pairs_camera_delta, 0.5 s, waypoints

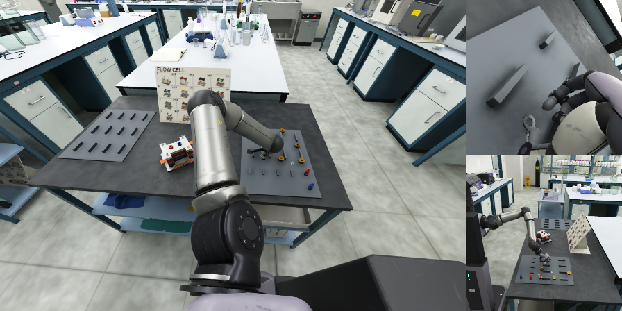R 143 -6 781, 0 64 77, 9 -77 63, 14, tips 14 20 91, 14 58 92, 6 37 62, -8 34 55. Base. Head -86 49. Camera 604, 0 -66 -75

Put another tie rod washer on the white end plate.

position x=+0 y=+10 z=+12 rotation rx=+0.2 ry=-0.1 rz=-0.3 grip=+1 index index_x=+0 index_y=+0 index_z=+0 middle middle_x=+0 middle_y=+0 middle_z=-1 ring ring_x=+0 ring_y=+0 ring_z=+0 | base forward=+0 left=+0 turn_left=+0.0 | head pan=+0.1 tilt=+0.0
